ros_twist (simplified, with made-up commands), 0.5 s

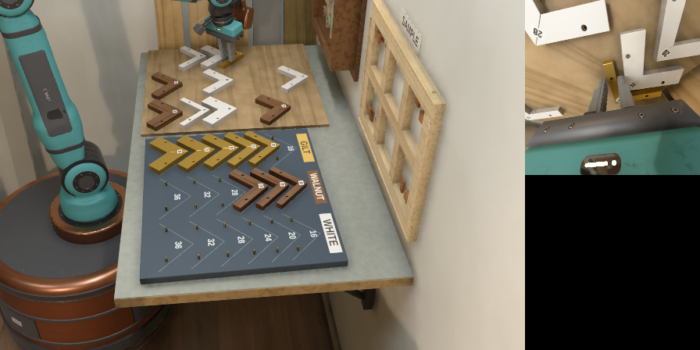R 543 95 41, 11 9 -99, -63 77 0, 20. Camera 254 -1600 946, 18 76 -62, 97 -23 0

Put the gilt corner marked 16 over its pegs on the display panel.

twist: {linear: {x: 0.000, y: -0.001, z: -0.015}, angular: {x: 0.00, y: 0.00, z: 0.00}}
gripper: {position: 0.020}
